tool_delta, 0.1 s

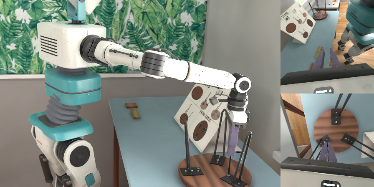R 347 531 1055, 0 100 0, 8 0 100, 4. L -166 378 1819, 34 71 -62, -88 0 -48, 24. Base. Camera 666, 1 29 96, 100 -3 0

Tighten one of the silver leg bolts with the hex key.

R500500501500500500496 L500500500 B500500500
